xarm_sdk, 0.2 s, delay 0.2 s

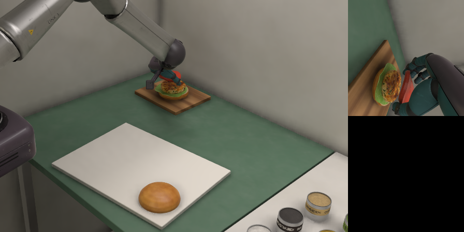R 776 -10 955, 66 -7 -75, 17 98 6, 59, tips 15 9 124, 21 82 125, 4 84 126, -12 77 122, -28 79 109. Base. Camera -470 -823 1653, 74 47 -49, 55 -83 4
arm.set_servo_cartesian([776.0, -9.8, 955.0, 175.7, 41.1, 167.4])
arm.set_gripper_position(525)
arm.move_thumb(15.1, 9.0, 124.1)
arm.move_index(21.3, 82.1, 125.2)
arm.move_middle(3.9, 84.4, 125.6)
arm.move_ring(-12.4, 77.3, 122.0)
arm.move_little(-27.6, 78.8, 109.0)
base.move(0.0, 0.0, 0.0)

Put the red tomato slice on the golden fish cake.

arm.set_servo_cartesian([819.3, 4.6, 947.7, 175.7, 41.9, 158.4])
arm.set_gripper_position(402)
arm.move_thumb(15.0, 10.8, 124.1)
arm.move_index(21.4, 81.1, 125.3)
arm.move_middle(4.0, 83.0, 125.3)
arm.move_ring(-12.5, 77.1, 122.0)
arm.move_little(-27.5, 78.6, 109.0)
base.move(-0.1, 0.0, 0.0)
